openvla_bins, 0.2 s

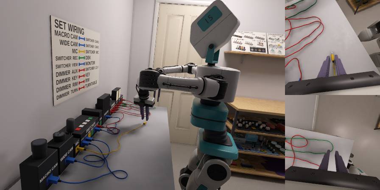R 122 46 1522, -9 97 23, 99 10 -3, 22. L 18 157 1159, 5 85 53, 92 17 -36, 21. Base. Camera 468, 9 -97 -23

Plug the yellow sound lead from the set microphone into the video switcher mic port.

128 128 128 128 128 128 43 127 142 131 128 130 128 42 128 128 128
